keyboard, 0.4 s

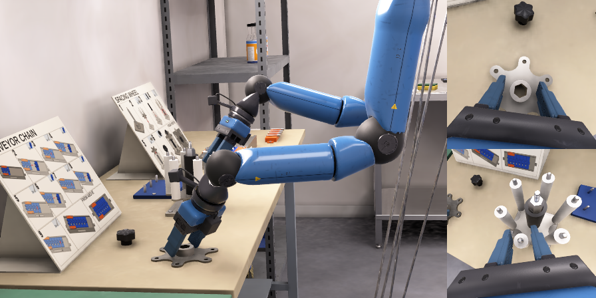R -50 387 1813, -59 78 -22, -35 0 94, 36. L -112 493 1472, -44 81 39, 67 0 74, 61. Base. Camera 517, -1 19 98, 100 5 0

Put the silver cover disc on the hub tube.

L> a1 f1 w1 x34
